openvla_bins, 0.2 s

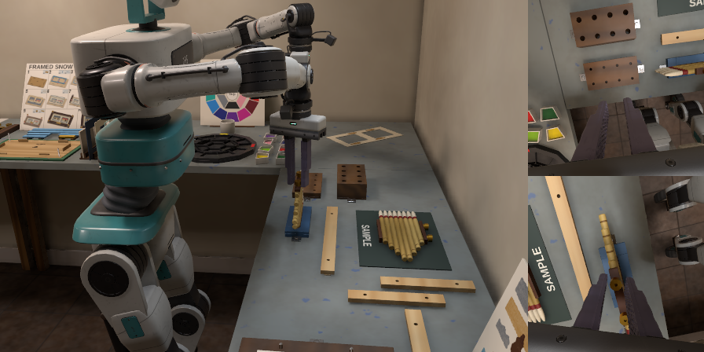R 85 10 1299, 3 93 37, -87 -16 47, 27. L 105 -192 1503, 3 93 37, -13 37 -92, 24. Base. Camera 628, -3 -93 -37

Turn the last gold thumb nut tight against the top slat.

128 128 128 128 132 130 0 128 128 128 128 128 128 48 128 128 128
